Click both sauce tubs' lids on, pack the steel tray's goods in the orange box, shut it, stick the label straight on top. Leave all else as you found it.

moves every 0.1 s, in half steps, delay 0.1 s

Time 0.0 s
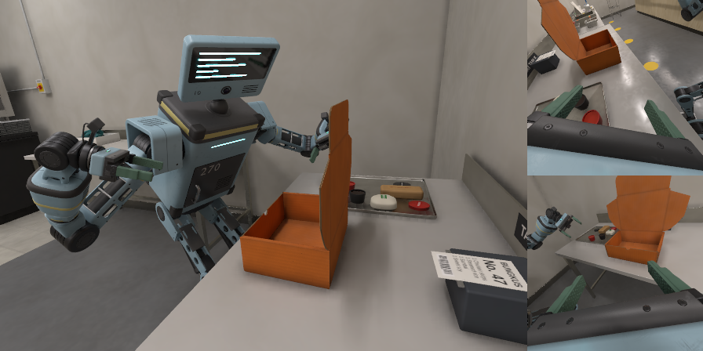C517 R431539410593533514516495401110e352587432 L551559494457544422435545561110e555572602

hold
R500494500 L500494500
R500478502e507486495 L500478500e500478502
R500464502e511474496 L500464500e497460504
R500462500e511468498 L500460500e497454504
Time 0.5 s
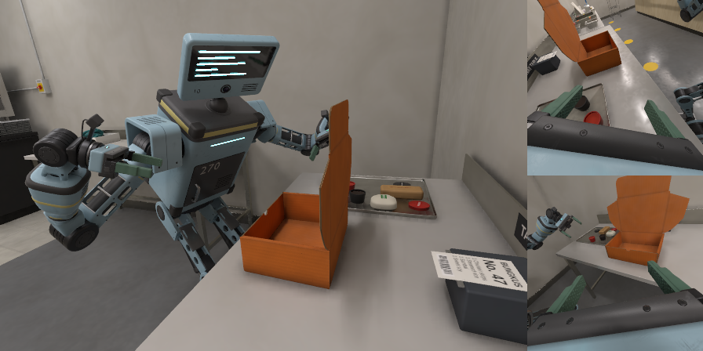C517 R431534410593533514516495401110e353584430 L551554494457544421435545561110e555568602

R500470498e507474497 L500472500e498466502
Re505486497 L500486500e498482502
L500498500
hold
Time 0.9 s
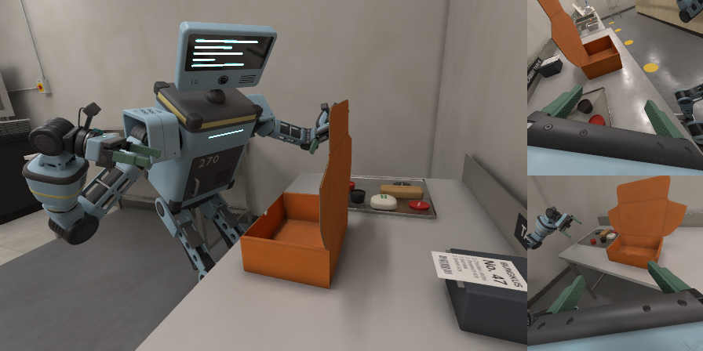C517 R431531410593533514516495401110e354580430 L551550494457544422435544561110e555563602

R500498500
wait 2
L502500498
L507500497498498498500
L513500492497496493500
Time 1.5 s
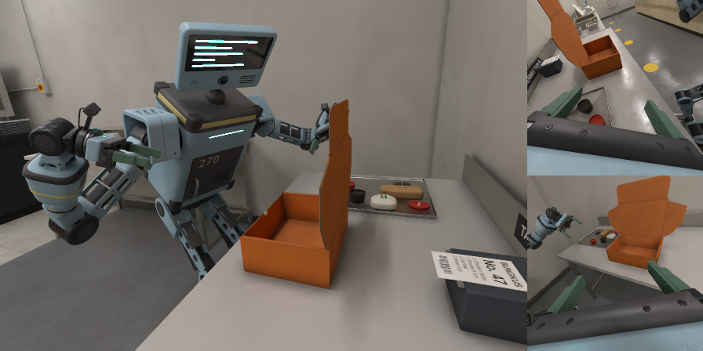C517 R431530410593533514516495401110e354580430 L551550494457544421435545561110e555563602

L520500489495496491500
L527502484494494489500
L535502481492492485500
L542500478491490478500e505494497
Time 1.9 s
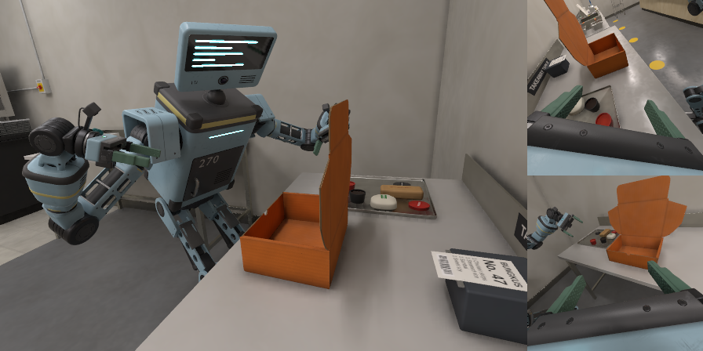C517 R431530410593533514516495401110e354580430 L555550492462544419436550557110e555564601

L550500476488488476500
L559498475488486472500
L565498474487484468500
L571494473488484464500e506496489
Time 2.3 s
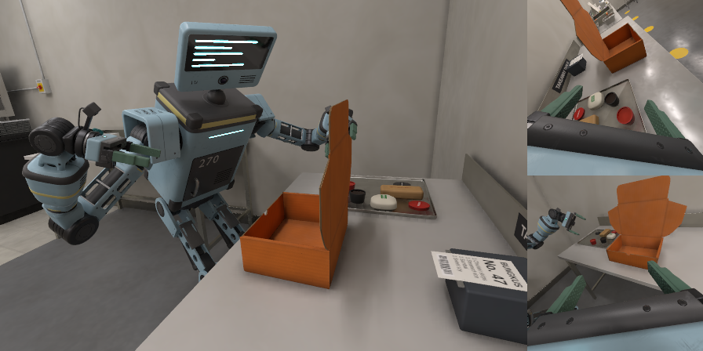C517 R431530410593533514516495401110e354580430 L566550487477543413441566548110e556564599

L577492472488484460500e508494489
L583488475487484453500e508496485
L585486477488482449500e506500485
L586480479490482446500e507498483
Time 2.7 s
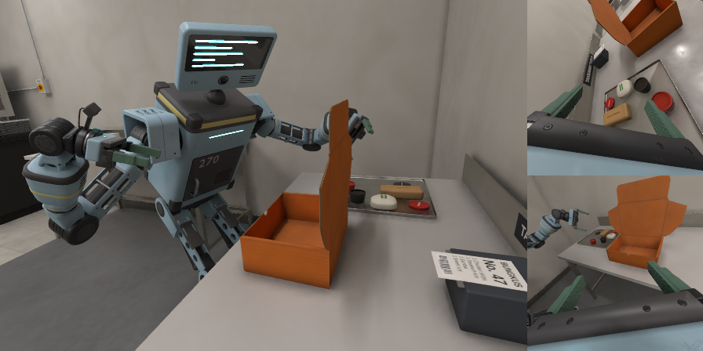C517 R431531410593533514516495401110e354580430 L582549481500537407459585534110e558563596

L588474482493482442500e507496481
L588470484494482436500e507496481
L583466485495482432500e507496481
L579460488497484429500e507496479
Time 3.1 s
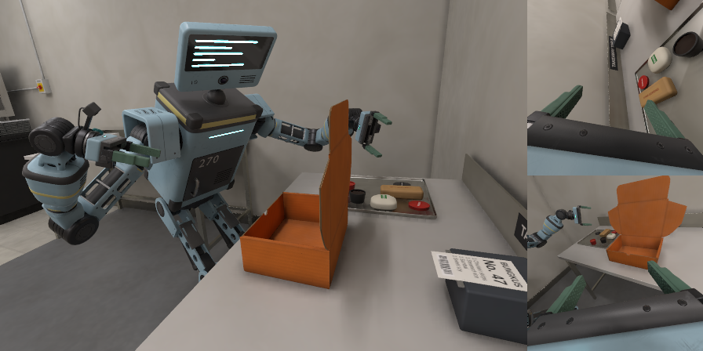C517 R431530410593533514516495401110e354580430 L601544477526526407495597526110e559563592

L573456489502484425500e508496477
L564450490504484422500e508496477
L554448488509484418500e508494475
L545446487511484417500e508494473
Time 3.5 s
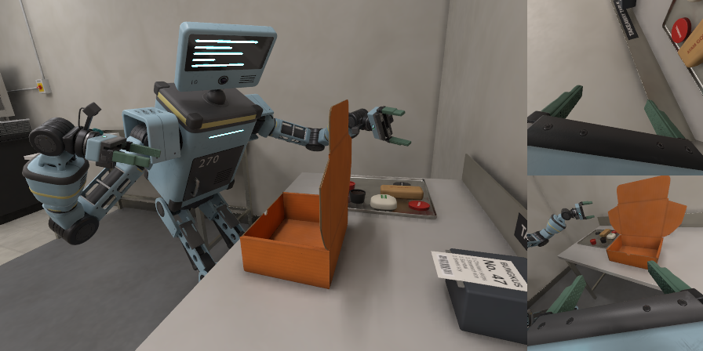C517 R431530410593533514516495401110e354580430 L616534474545505411544585528110e561561587

L531444485514486413500e508492473
L519448483518488412500e508492473
L509450479520488410500e509490471
L498458471522490410500e507490471
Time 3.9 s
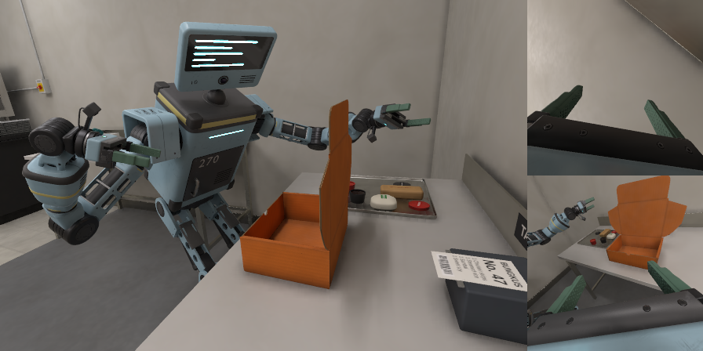C517 R431530410593533514516495401110e354580430 L623522471550483415582539541110e563559582

L487464468525492409500e506488473
L477472464527492409500
L470484461529494409500
L466494456531496410500e506486473
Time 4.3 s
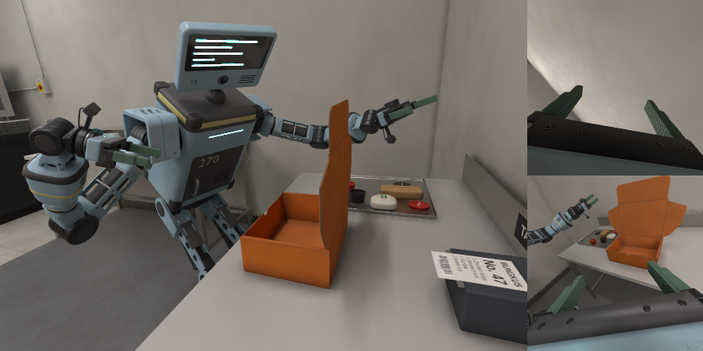C517 R431530410593533514516495401110e354580430 L621515464538467414583472548110e565556576

L464508456532496412500e506486473
L463522454536498413500e506484475
L466532458536500413500
L468542458538504415500
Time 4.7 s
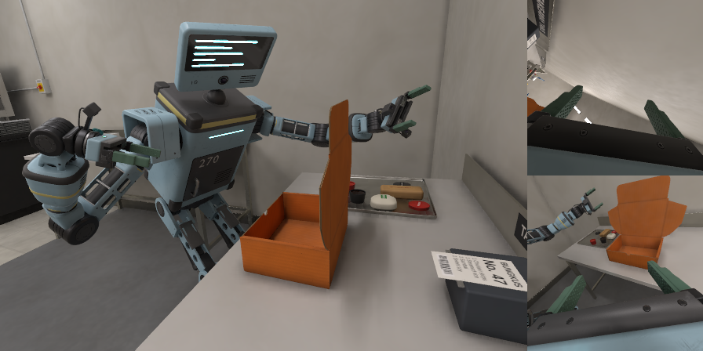C517 R431530410593533514516495401110e354580430 L614516454518469407543417536110e566553570

L475552464539506419500e503478480
L480560471540506423500e503482478
L488566476540508427500
L495566483540508429500
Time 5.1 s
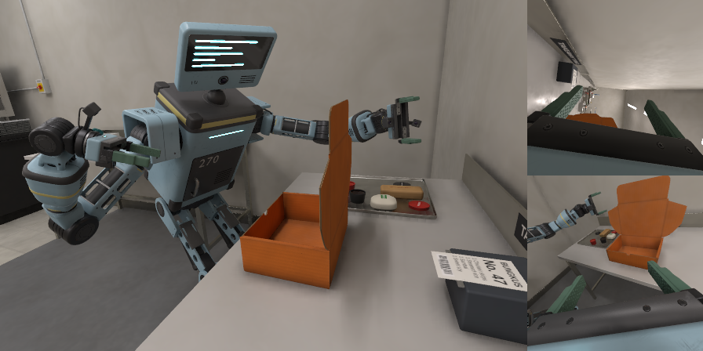C517 R431530410593533514516495401110e354580430 L608527446502491400486401509110e567549565

L502570490541510434500e501482484
L509570497540510438500e501486480
L515566504539512443500e501484482
L520562511539512447500e500482486
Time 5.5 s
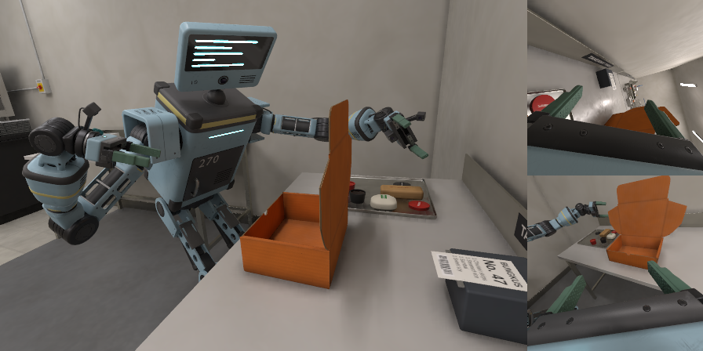C517 R431530410593533514516495401110e354580430 L608542444498520402439422485110e567545561

L524558516538510451500e503482482
L525552520537510457500e500482486
L527546522537508461500e500484488
L526538524532508467500e502486488
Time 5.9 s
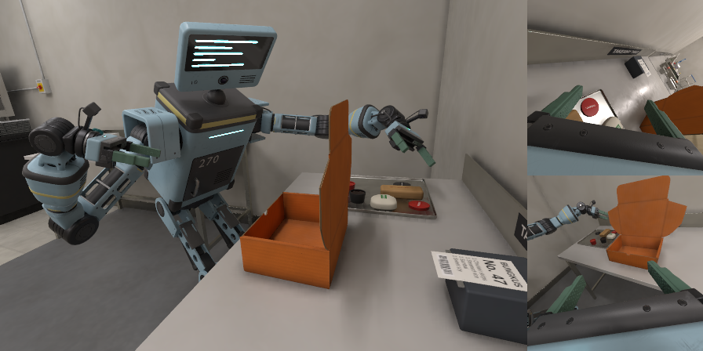C517 R431530410593533514516495401110e354580430 L613554447502547412414455474110e567542558

L526534524529508470500e500490490
L526528524526506474500
L525522524526506478500
L521518522521504481500
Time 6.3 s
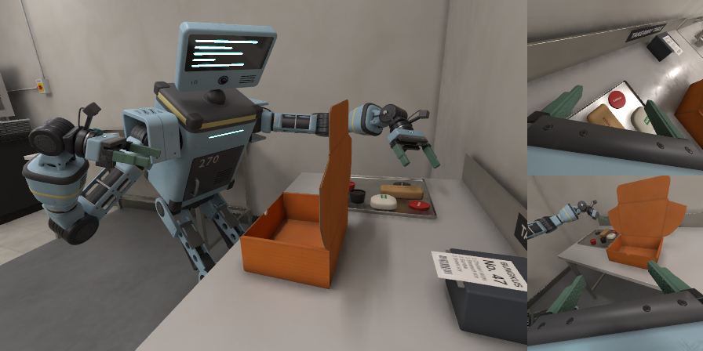C517 R431530410593533514516495401110e354580430 L619562452511564424406483472110e567539556

L517512519516504486500
L514510516514502490500
L511506510509502491500e499502494
L503504505507502495500
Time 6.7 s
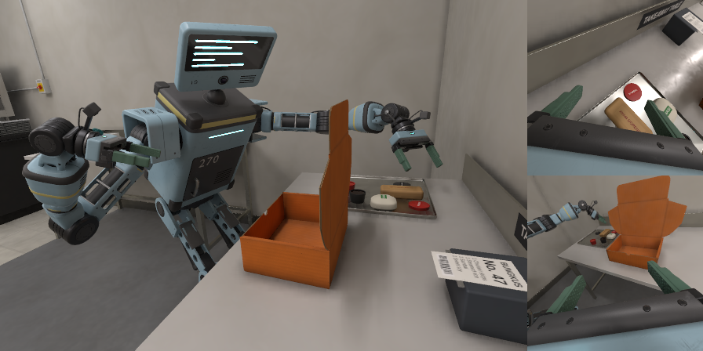C517 R431530410593533514516495401110e354580430 L623565457516572432404497474110e567537555

L502504502
hold
hold
hold
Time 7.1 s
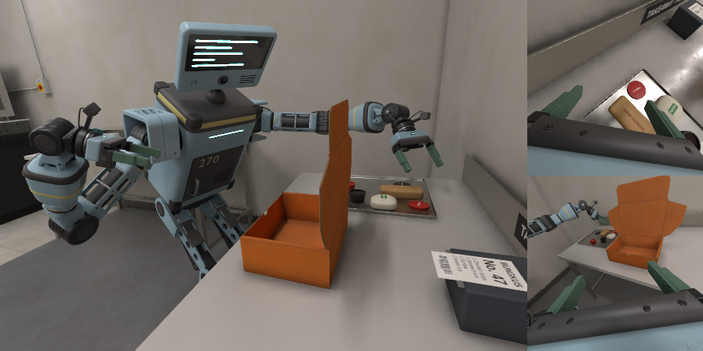C517 R431530410593533514516495401110e354580430 L623566457518573434403500474110e567537554

B500499500
B501496502
B503490504
B505484506
B506479508
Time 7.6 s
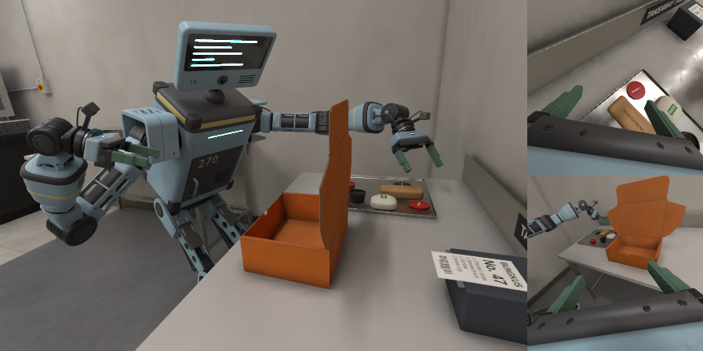C517 R431530408593533514517495402110e354580428 L623565457518573434404500474110e566537553

B508475510
B509471511
B510468512
B510466513
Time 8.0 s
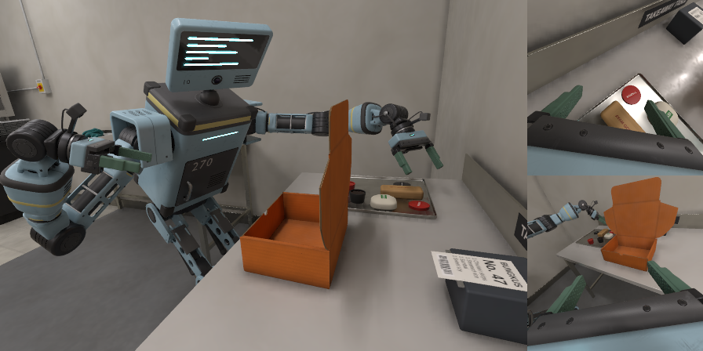C517 R430530397593533517520495402110e353580416 L620566451520573435404500471110e561537547

B511464514
B511464514
B511464514
L500500500 B511465514
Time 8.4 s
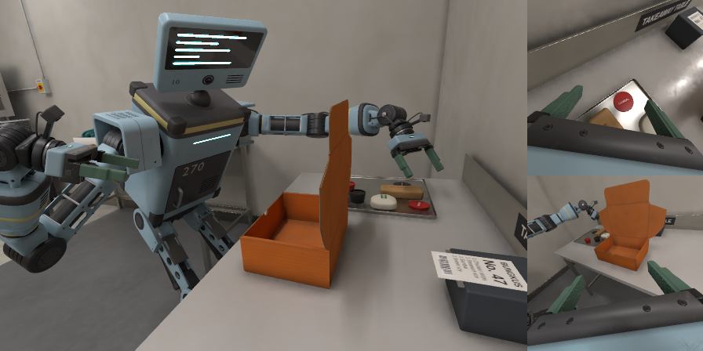C517 R429530382592533521524495403110e351580398 L617565444523573436406500467110e554537538

B510466513
B509469512
B508473510
B507478509
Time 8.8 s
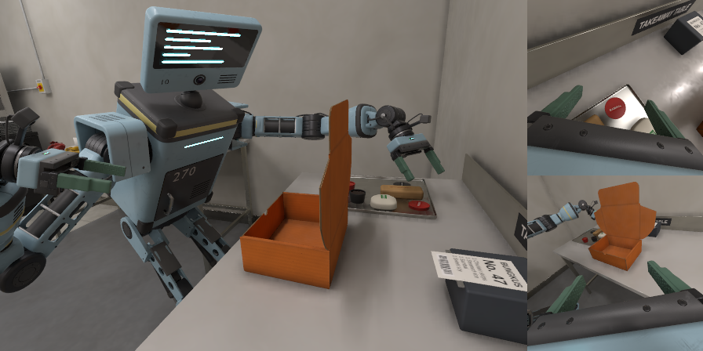C517 R429530369591533525528495404110e351580382 L614565438525573437407500463110e548537529

B505483507
B504487505
B502492503
hold
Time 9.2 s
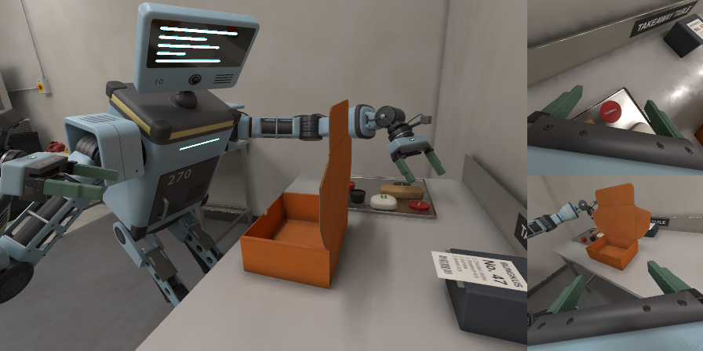C517 R429530362591533526529495405110e351580372 L613565435526573437408500461110e545537524

hold
hold
hold
hold
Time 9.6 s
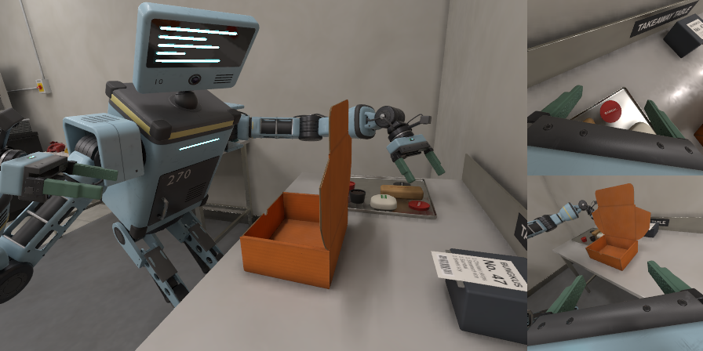C517 R429530362591533526529495405110e351580371 L613565435526573437408500461110e544537523

L500504500500488500495
L500508502500476500488
L499510504500468500500
L499512504500464500493
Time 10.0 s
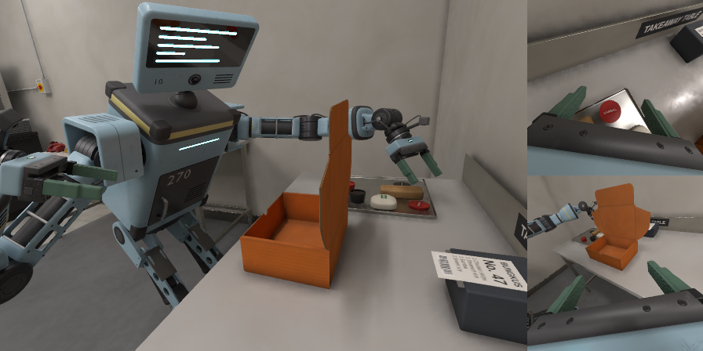C517 R429530362591533526529495405110e351580371 L613567435533573441413500451098e545538525

L498512502500464500500
L498512502502464500494
L499510504500464500500
L497510504500464500493
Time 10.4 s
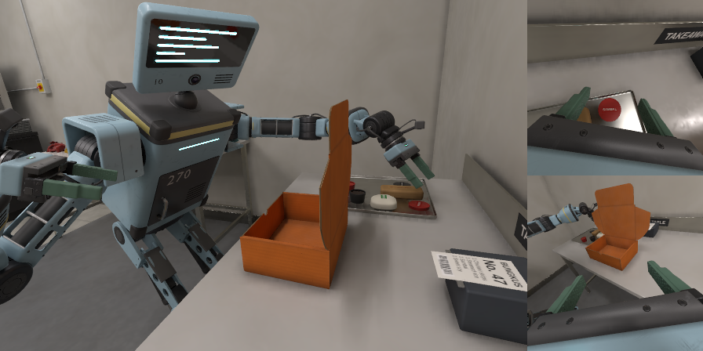C517 R429530362591533526529495405110e351580371 L613569436548574452429500430085e545538527

L497512506500462502500
L495512503500462502493
L495512503500464500500
L497512506500464500495
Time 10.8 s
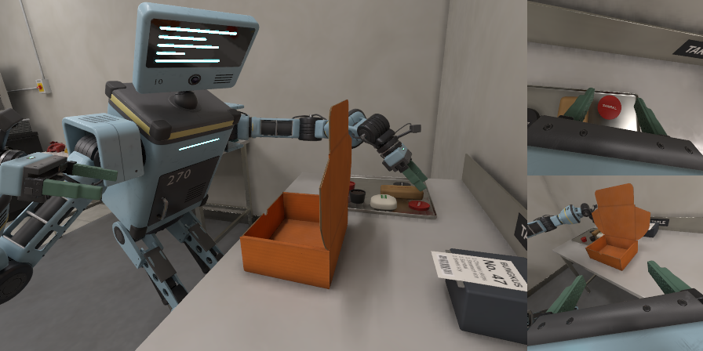C517 R429530362591533526529495405110e351580371 L612572437560574469454500411071e544538523

L497510506502468500500
L497510504502472500500
L498506502500484500500
hold
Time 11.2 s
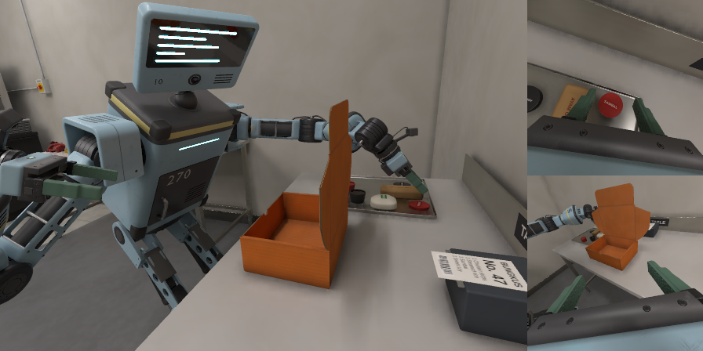C517 R429530362591533526529495405110e351580371 L612574438564574481471500404066e544538519

hold
hold
hold
L502516498
L505534497
